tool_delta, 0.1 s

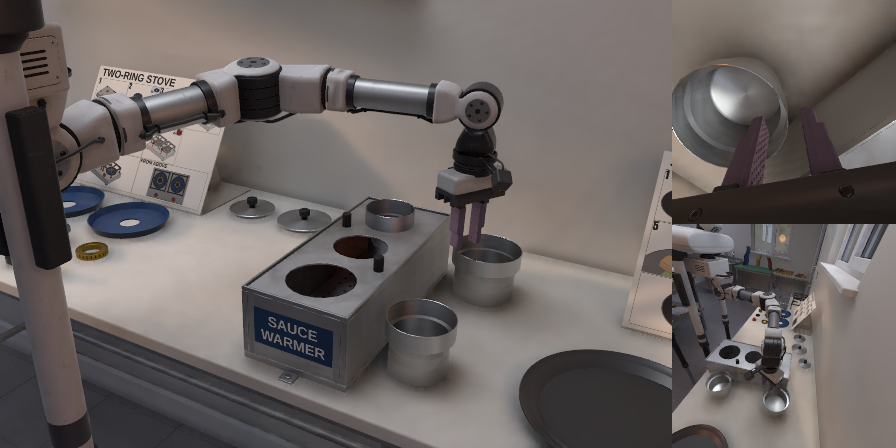R 228 462 996, 0 100 0, -85 0 -52, 30. Base. Camera 1445, 1 41 91, 100 -2 0

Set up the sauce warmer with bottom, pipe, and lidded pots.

R499501521 B500500500
